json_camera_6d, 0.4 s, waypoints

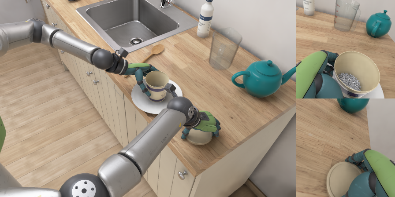R 170 114 847, -4 62 78, 93 -26 25, 90, tips 15 -5 125, 21 102 125, 3 99 125, -12 97 122, -27 98 106. L 26 -43 937, 57 81 15, -64 55 -54, 70, tips 16 -5 124, 21 -90 125, 4 -90 125, -13 -84 122, -28 -85 109. Camera 1630, 0 -67 -74
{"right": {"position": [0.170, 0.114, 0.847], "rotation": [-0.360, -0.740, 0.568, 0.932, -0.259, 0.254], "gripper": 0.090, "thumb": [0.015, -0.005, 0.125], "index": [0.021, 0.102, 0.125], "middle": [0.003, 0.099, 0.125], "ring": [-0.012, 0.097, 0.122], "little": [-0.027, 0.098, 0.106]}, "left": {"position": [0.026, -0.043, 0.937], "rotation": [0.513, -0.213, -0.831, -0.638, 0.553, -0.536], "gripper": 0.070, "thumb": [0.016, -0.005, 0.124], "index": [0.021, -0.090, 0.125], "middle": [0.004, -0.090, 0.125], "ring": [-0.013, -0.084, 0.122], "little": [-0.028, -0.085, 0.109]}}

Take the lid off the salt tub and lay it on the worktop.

{"right": {"position": [0.169, 0.118, 0.850], "rotation": [-0.360, -0.740, 0.568, 0.932, -0.257, 0.256], "gripper": 0.075, "thumb": [0.014, 0.008, 0.127], "index": [0.020, 0.100, 0.126], "middle": [0.005, 0.094, 0.126], "ring": [-0.012, 0.096, 0.122], "little": [-0.027, 0.097, 0.106]}, "left": {"position": [0.026, -0.041, 0.940], "rotation": [0.520, -0.202, -0.830, -0.638, 0.554, -0.535], "gripper": 0.054, "thumb": [0.016, -0.024, 0.123], "index": [0.021, -0.080, 0.125], "middle": [0.004, -0.084, 0.125], "ring": [-0.012, -0.081, 0.122], "little": [-0.028, -0.085, 0.109]}}
